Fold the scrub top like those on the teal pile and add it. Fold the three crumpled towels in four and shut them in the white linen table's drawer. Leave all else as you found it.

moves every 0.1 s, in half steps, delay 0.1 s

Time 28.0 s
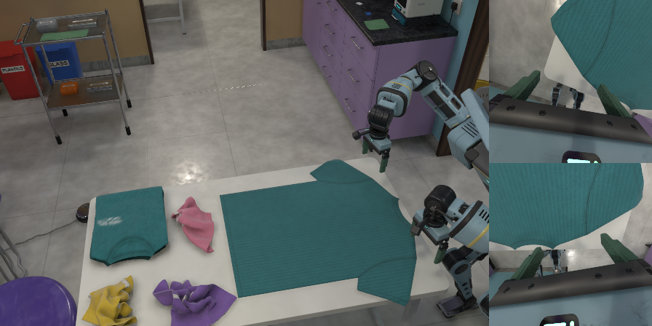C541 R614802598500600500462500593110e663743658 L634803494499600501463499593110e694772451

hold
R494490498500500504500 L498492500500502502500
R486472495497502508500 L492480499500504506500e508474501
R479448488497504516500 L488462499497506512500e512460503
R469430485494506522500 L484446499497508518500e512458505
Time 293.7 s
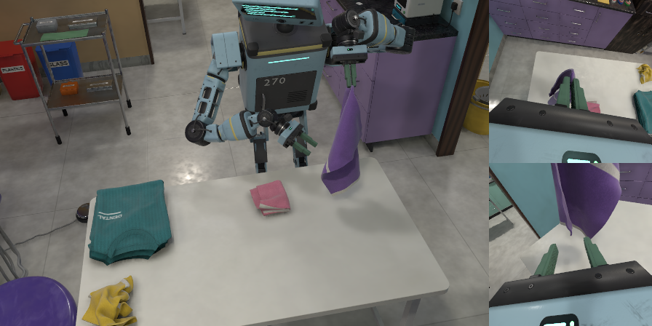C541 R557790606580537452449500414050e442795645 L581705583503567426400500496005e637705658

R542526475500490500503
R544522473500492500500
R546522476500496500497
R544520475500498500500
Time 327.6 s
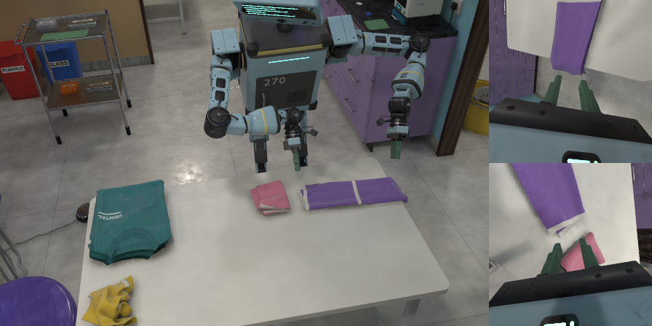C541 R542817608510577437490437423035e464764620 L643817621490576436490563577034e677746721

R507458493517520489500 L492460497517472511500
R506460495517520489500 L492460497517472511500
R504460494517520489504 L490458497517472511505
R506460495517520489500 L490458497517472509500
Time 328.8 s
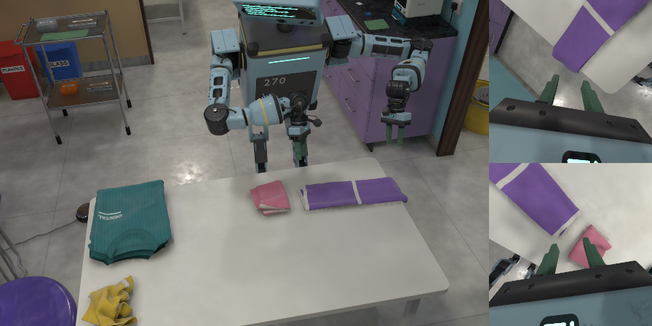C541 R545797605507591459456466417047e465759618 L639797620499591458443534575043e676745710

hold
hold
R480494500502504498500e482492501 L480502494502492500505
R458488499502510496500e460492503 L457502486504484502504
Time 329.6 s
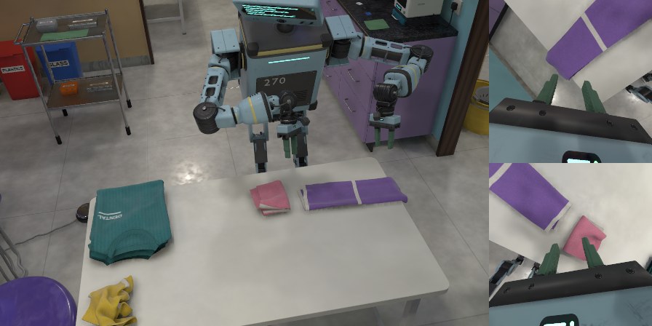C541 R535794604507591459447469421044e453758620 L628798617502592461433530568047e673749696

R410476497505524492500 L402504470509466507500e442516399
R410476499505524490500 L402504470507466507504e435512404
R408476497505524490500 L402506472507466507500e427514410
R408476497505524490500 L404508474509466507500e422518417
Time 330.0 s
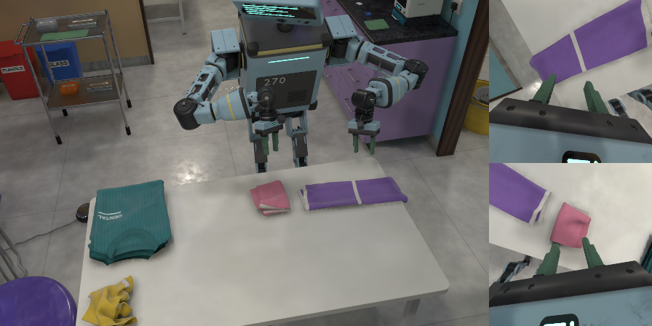C541 R513788603506592461431476432044e434756626 L605799609506595469415521548054e661752674

R408476493503526490500 L406516472507468507500e422520427
R406478490503532490500 L410528473504470504500e419524437
R407478488503534488500 L412538475502472504500e418526447
R405476486501534488500 L412538475502472504500
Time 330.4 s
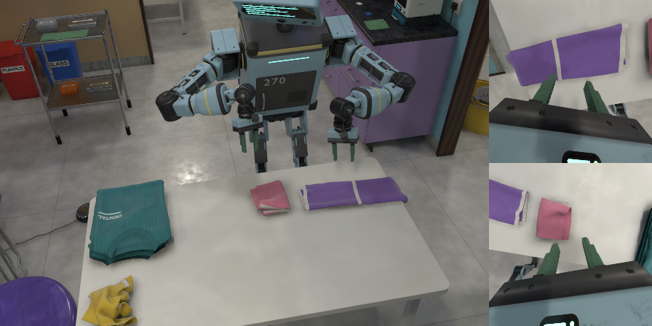C541 R493783601506593463417484447044e417752636 L585803602509597476405515527054e644757657

R405480486501534488500 L412540475502472502500
R405480486501536488500 L412540475502472502500
R405478486501536488500 L412540475502472504500
R407478486501534488500 L416538475502472504500
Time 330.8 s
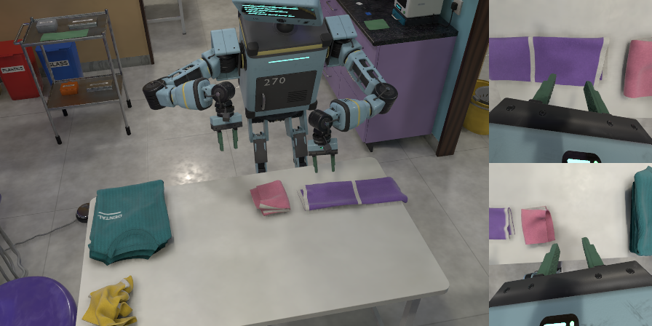C541 R473779598505593463405493470044e403748650 L566812596511597480401513506054e625763648

R425484490501528492500 L431530480502478502500
R446488494500520494500 L449524486502484502500e443504489
R472492496500510496500 L475512492
hold
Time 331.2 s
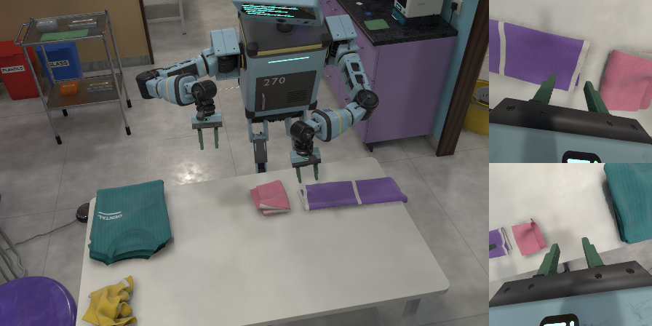C541 R457775595503593463400500491044e395743661 L551819592513598484401511490054e607766644

hold
hold
L498512496502500500500
L495524492506500500503
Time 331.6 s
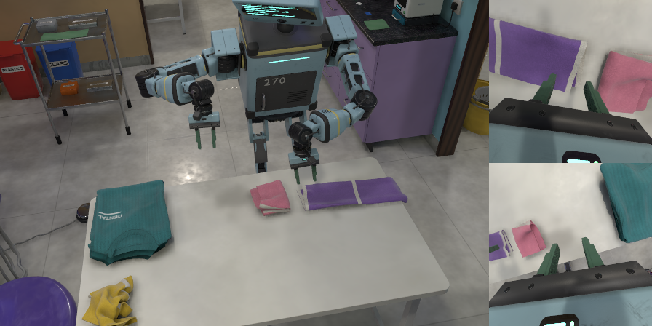C541 R456775595503593463400500492044e395743662 L550819591512598484401511489054e606766644

L491538487512498501500
L491544483514498501494
L493544487510500501500
L495538492506500500500
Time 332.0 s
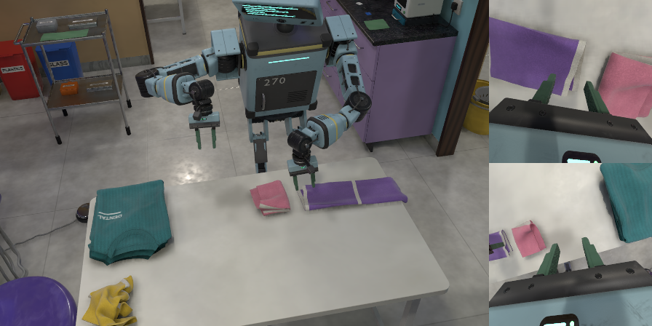C541 R455775595503593463400500492044e395743662 L548826589512599492401511489051e600768644

L498532496
L498526496
L500522498
L500516498
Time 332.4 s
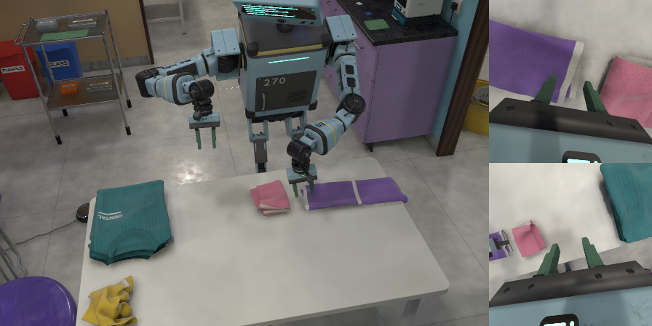C541 R455775595503593462400500492044e395743662 L548833587512599494401511489051e596770644

hold
L498502500
hold
hold
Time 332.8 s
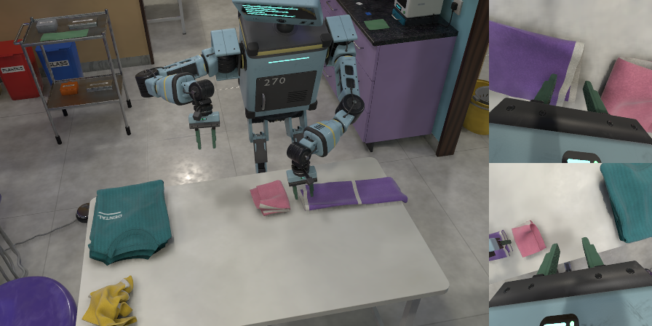C541 R456775595503593462400500492044e395743662 L548835587512599494401511489051e595771645

L500502500
hold
L500502500
hold
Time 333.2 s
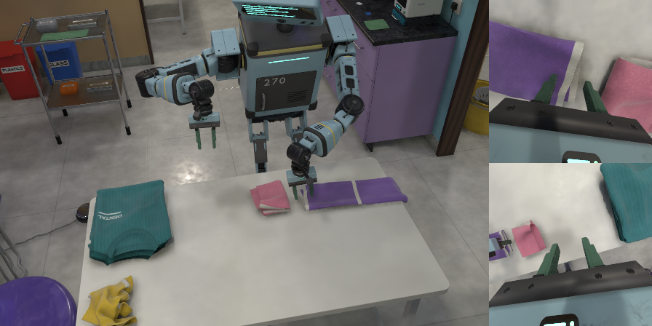C541 R455775595503593463400500492044e395743662 L548836587512599494401511489051e595771645

hold
L500502500
L500504500
hold
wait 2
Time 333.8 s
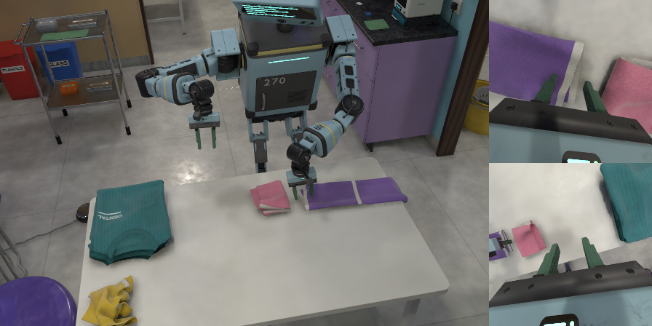C541 R455775595503593463400500492044e395743662 L548836587512599494401511489051e595771645

L500502500
L500504500
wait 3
L500502500
L502504500
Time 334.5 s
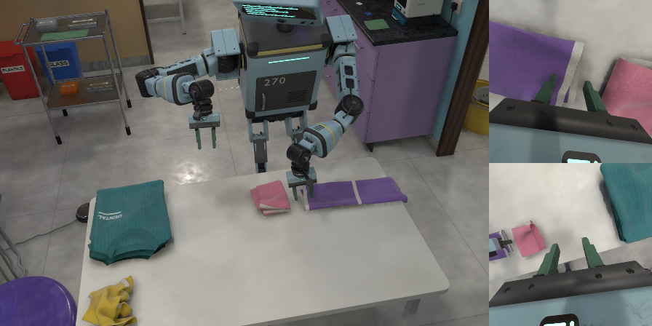C541 R455775595503593463400500492044e395743662 L548837587512599494401511489051e594772645

hold
hold
hold
L500502500
L500504500
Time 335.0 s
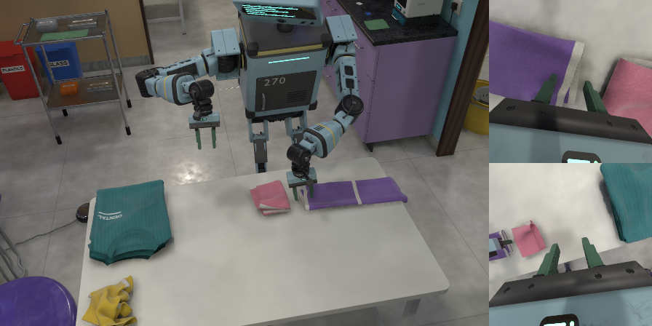C541 R455775595503593463400500492044e395743662 L548837587512599494401511489051e595772645

hold
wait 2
L500502500
L500504500
hold
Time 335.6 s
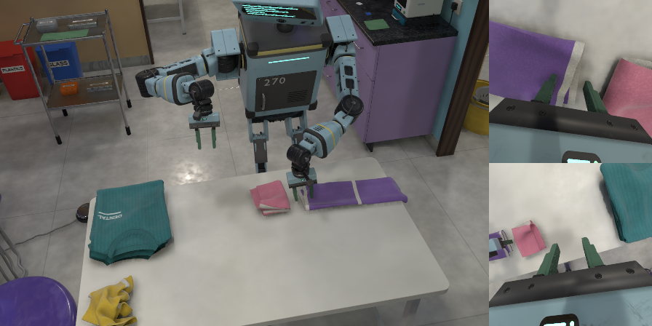C541 R455775595503593463400500492044e395743662 L548838587512599494401511489051e594772645

hold
L500504500
L500506500
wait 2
L502506500500500500496
L504506500500500500490
L506506500
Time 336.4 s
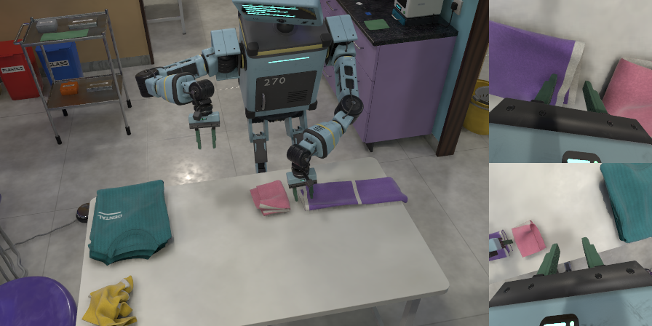C541 R456775595503593462400500492044e395743662 L548838587511599494401511489051e594772645

L508506501500500500494
L508506501
L506506500500500500495
L508506501
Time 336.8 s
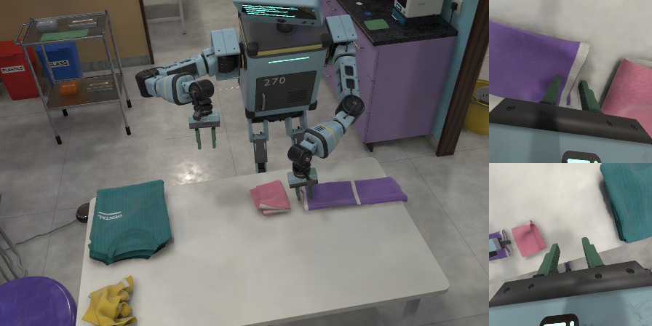C541 R455775595503593463400500492044e395743662 L549838587511599494401511489036e595772645

L508506501500500500495
L508506501
L508506501500500502495
L508506501
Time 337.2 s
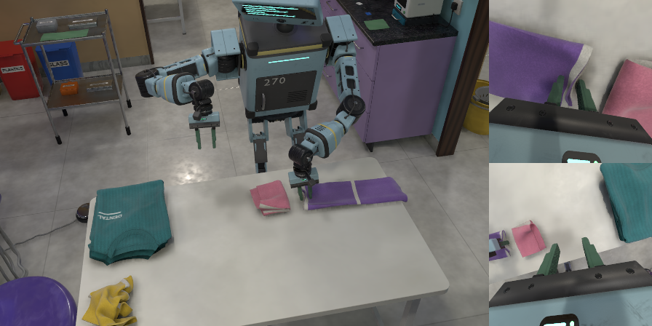C541 R455775595503593462400500492044e395743662 L550838587512599494401511489026e596772645

L508506501502500500494
L508506501
L508506501500500500494
L508506501
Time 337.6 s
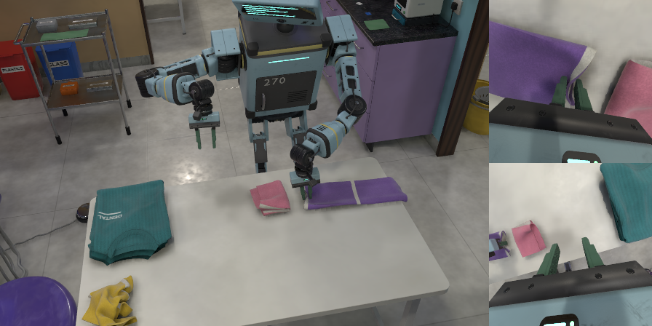C541 R455775595503593462400500492044e395743662 L551838588512599494401511489016e597773645

L508508503
hold
hold
L504506500502498500496
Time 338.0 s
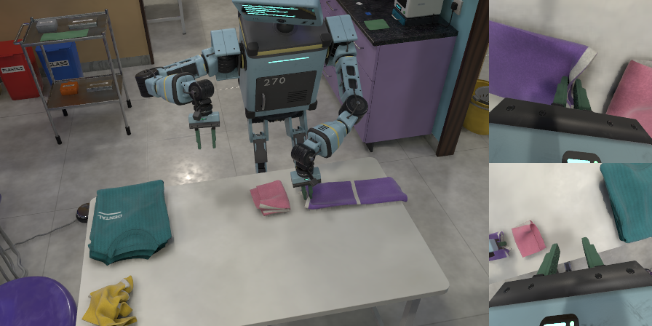C541 R455775595503593462400500492044e395743662 L552838588511599494401511489013e599773646

L504506500502498500508
L504508500500500500490
hold
hold
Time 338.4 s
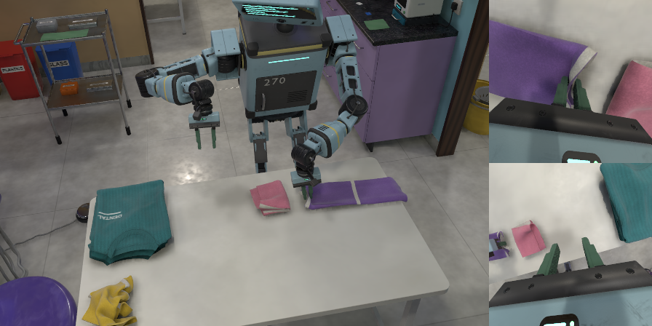C541 R455775595503593462400500492044e395743662 L552838588511599494401511489011e599773646

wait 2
L502508500500500500497
hold
L502508500502500500495
hold
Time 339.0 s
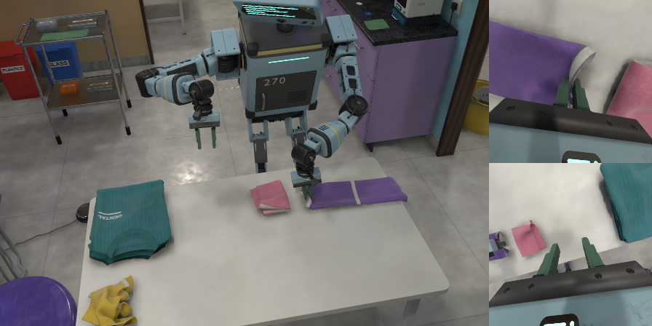C541 R455775595503593462400500492044e395743662 L552838588511599494401511489009e599773646

hold
hold
L500496502500500502500
L500482502e514488495
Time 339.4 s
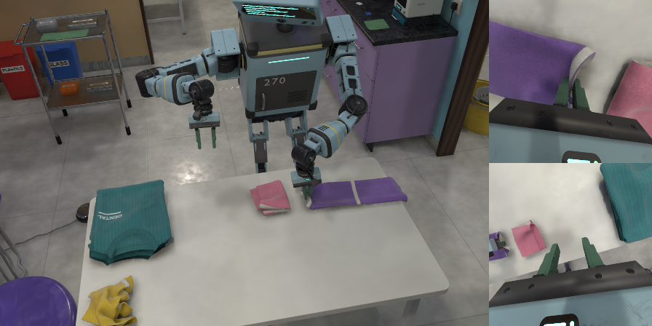C541 R455775595503593462400500492044e395743662 L552838588511599494401511489009e599773645

L500464500500500504500e517480493
R500500500 L496450500500500506500e519478493
L498442500499498508500
L502444500499498512500
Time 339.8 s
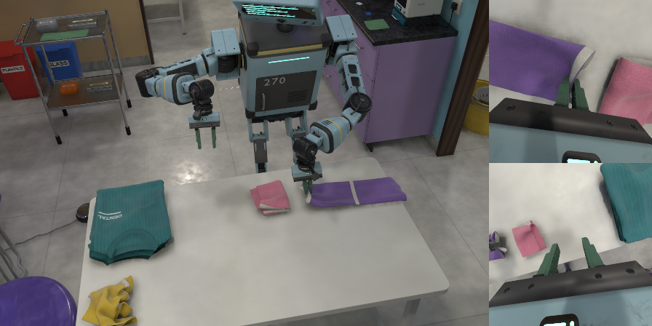C541 R456775595503593462400500492044e395743662 L552829588508599494401507489007e602769644

L504442498499500514500
L506444500499500516500
L512448501499500518500
L520452502499500518500
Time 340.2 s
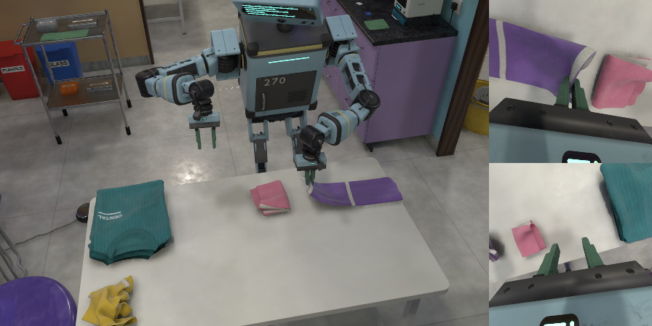C541 R455775595503593462400500492044e395743662 L553817588497600492401496489007e609766644

L530458502499500518500
L536462505501500518500
L540466505501500518500
L542466503499500518500
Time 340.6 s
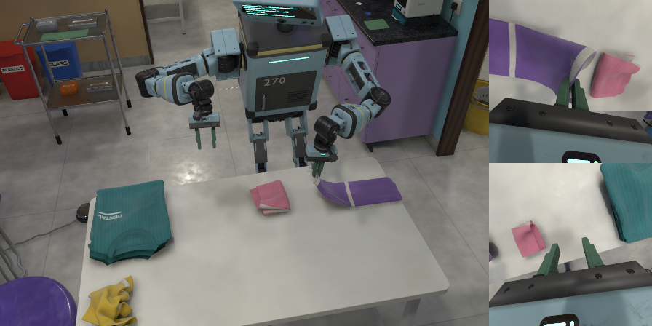C541 R455775595503593462400500492044e395743662 L559808589484598491402483489007e620766647

L542468503499500518500
L544470506499500518500e552496524
L546478506499500516500e552498526
L550484504499500516500e550502528
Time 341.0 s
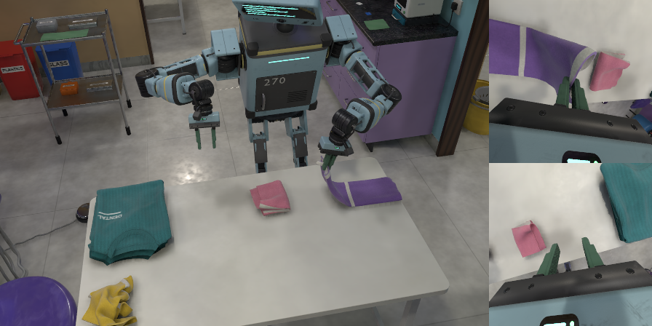C541 R455775595503593462400500492044e395743662 L569801590472595489405471489007e632765652

L552488504501500516500
L554484504499500516500
L554486506499500516500
L552488506499500516500
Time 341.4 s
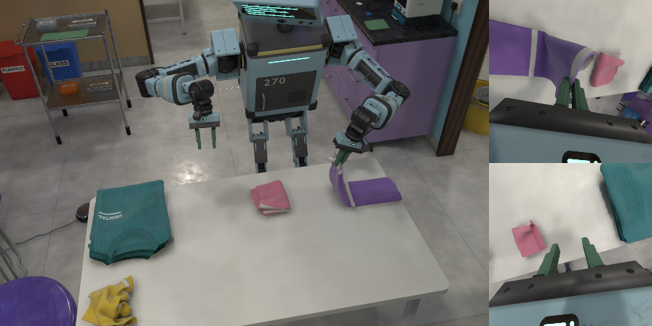C541 R455775595503593462400500492044e395743662 L578798591463592488408462490007e642766659

L552492506501500516500
L552498506501500516500
L552502504499500516500
L554506504499500516500
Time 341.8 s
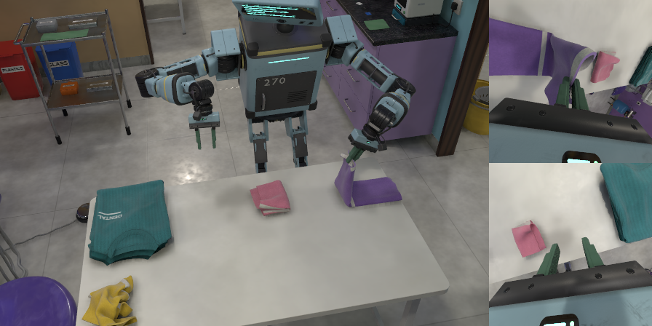C541 R455775595503593462400500492044e395743662 L591796593451586488414450490007e649767666

L554508506499500516500
L552508506499500514500
L542508503499500512500
L530506502499500510500
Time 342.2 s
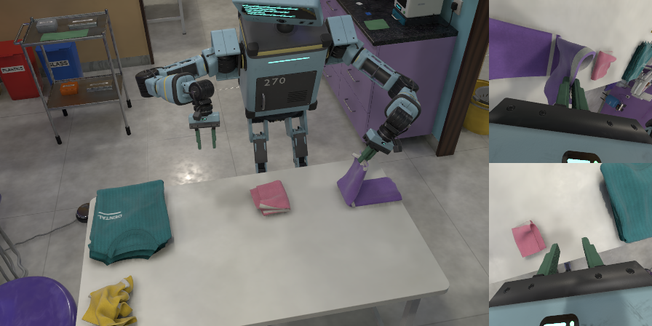C541 R456775595503593462400500492044e395743662 L602798595443581486420441491007e655769674

L516502501
hold
hold
hold
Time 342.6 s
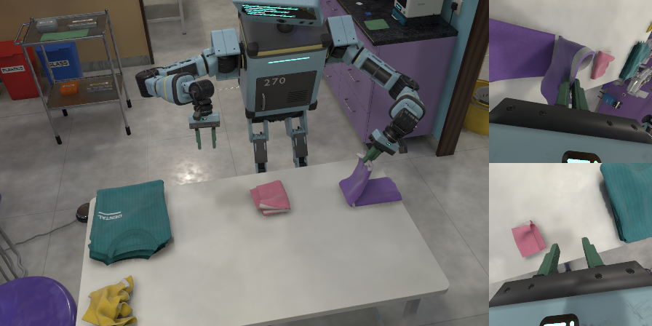C541 R455775595503593462400500492044e395743662 L605798595440579486422439491007e656770676

hold
hold
hold
hold
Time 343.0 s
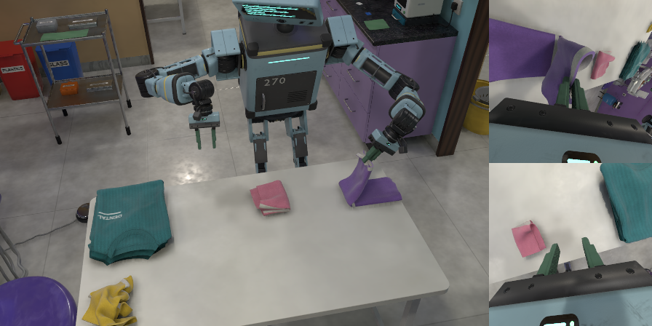C541 R455775595503593463400500492044e395743662 L605798595440579486421439491007e656770676

hold
L508506501500500504500
L518512501500500506500
L528520502501498508500
L536522503501498510500
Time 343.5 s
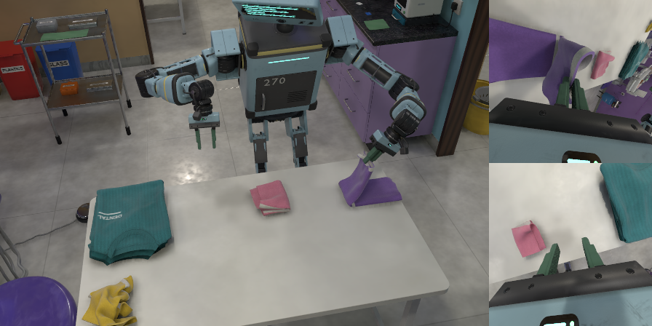C541 R455775595503593463400500492044e395743662 L607799595438578486423437491007e657771677

L540526503499500510500
L540526503499500510500
L538526503501500510500
L536530503501500510500e503504508
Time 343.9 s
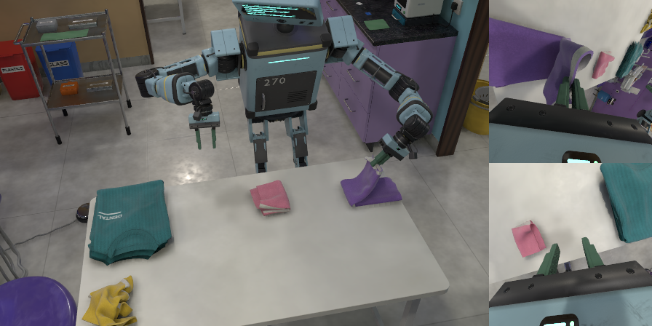C541 R456775595503593462400500492044e395743662 L615804596433573485427432491007e658773680

L534532503499500510500
L532534503499498510500
L530536502499498510500
L530536502499500510500
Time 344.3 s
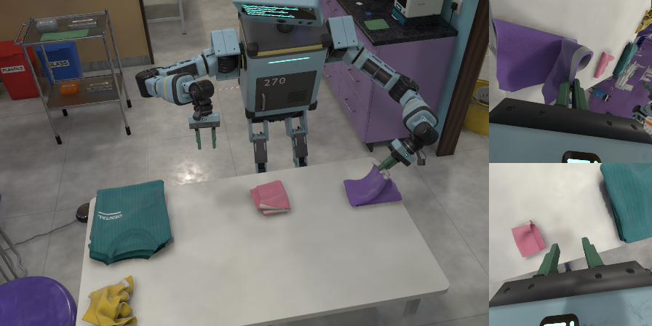C541 R455775595503593463400500492044e395743662 L622811596428568485433427491007e658774682

L530536502501500512500
L528536502501500510500
L526540502501500508500
L522542502501502508500
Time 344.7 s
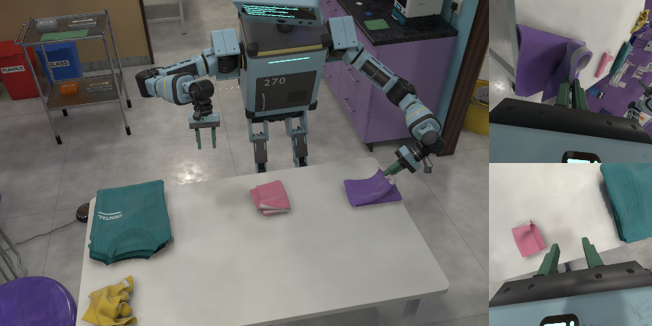C541 R455775595503593463400500492044e395743662 L629819597423562485438422491007e655777680

L520544502501504508500
L518540499501502508500
L514534501502502506500
L510524501500502504500
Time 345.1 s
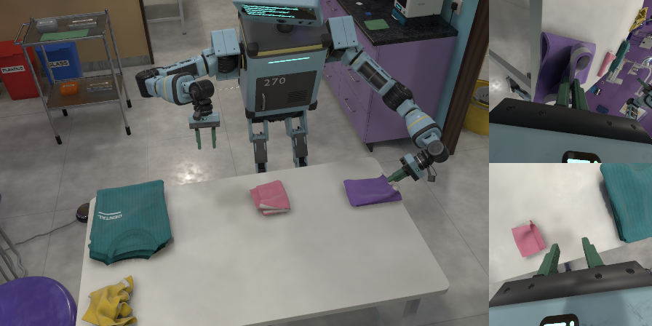C541 R455775595503593463400500492044e395743662 L633828597419557487443418491007e650779674

L506514502
hold
L500500500
hold
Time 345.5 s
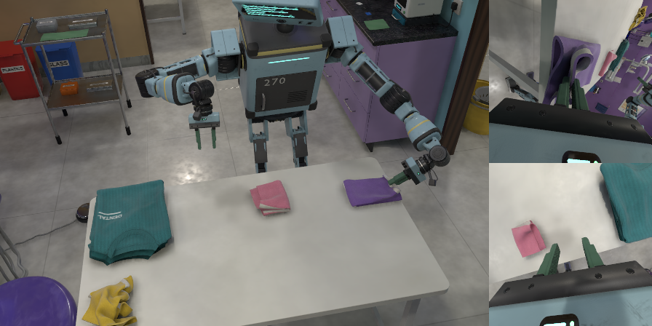C541 R455775595503593462400500492044e395743662 L635831598418556487445417492007e647778671

hold
hold
L500500500500500500505
hold
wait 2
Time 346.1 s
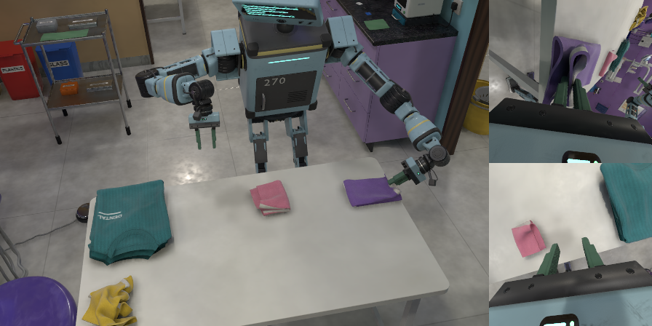C541 R455775595503593463400500492044e395743662 L635831598418556488444417492012e647778671

L500500500500500500512
hold
hold
hold
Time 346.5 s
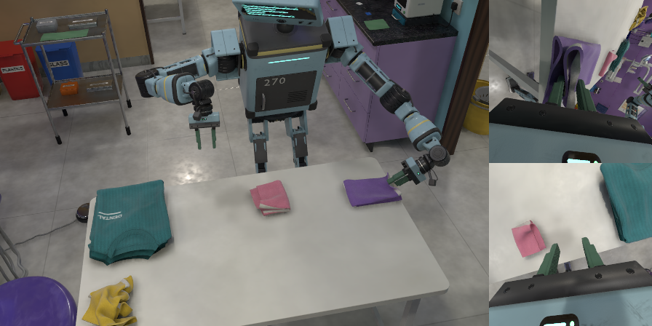C541 R455775595503593463400500492044e395743662 L635831598418556488444417492024e647778671

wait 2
L508498501
L516496503500500500504
L526492504
L530492504500500500497
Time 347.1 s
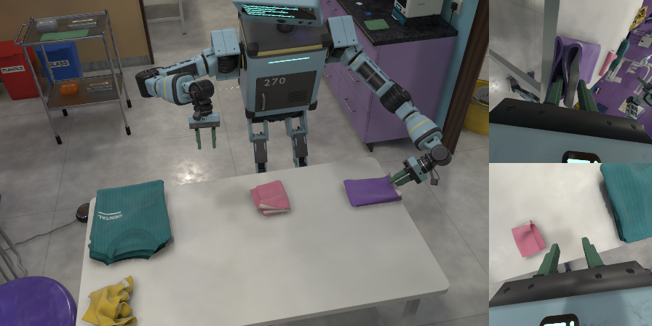C541 R455775595503593463400500492044e395743662 L636831598418556487444417492028e647777670

L520494502
Le495482486
hold
L502498500500500500500e502488496
